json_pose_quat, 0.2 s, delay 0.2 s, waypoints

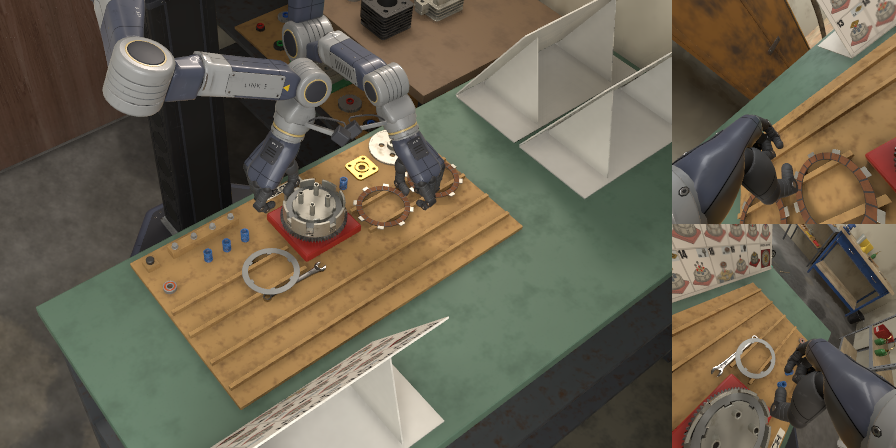R 446 -115 141, -3 12 -99, 18 -98 -13, 13, tips 18 27 107, 18 66 108, 7 44 74, -10 40 66, -22 39 60. L 547 135 68, 7 0 -100, -100 0 -7, 14, tips 18 -27 107, 17 -67 108, 7 -44 74, -10 -40 66, -22 -39 60. Base. Camera 1306 -699 1303, -49 42 -76, 61 79 3
{"right": {"position": [0.446, -0.115, 0.141], "rotation": [0.062, -0.994, -0.091, 0.011], "gripper": 0.013, "thumb": [0.018, 0.027, 0.107], "index": [0.018, 0.066, 0.108], "middle": [0.007, 0.044, 0.074], "ring": [-0.010, 0.040, 0.066], "little": [-0.022, 0.039, 0.060]}, "left": {"position": [0.547, 0.135, 0.068], "rotation": [0.023, -0.706, 0.707, -0.024], "gripper": 0.014, "thumb": [0.018, -0.027, 0.107], "index": [0.017, -0.067, 0.108], "middle": [0.007, -0.044, 0.074], "ring": [-0.010, -0.040, 0.066], "little": [-0.022, -0.039, 0.060]}, "base": [0.000, 0.000, 0.000]}

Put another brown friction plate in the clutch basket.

{"right": {"position": [0.465, -0.254, 0.105], "rotation": [0.015, -0.895, -0.447, 0.006], "thumb": [0.018, 0.027, 0.106], "index": [0.018, 0.066, 0.107], "little": [-0.021, 0.039, 0.060]}, "left": {"position": [0.546, 0.108, 0.045], "rotation": [0.023, -0.706, 0.707, -0.025], "gripper": 0.013, "index": [0.018, -0.066, 0.108], "middle": [0.007, -0.043, 0.073], "ring": [-0.010, -0.041, 0.066], "little": [-0.021, -0.039, 0.060]}}
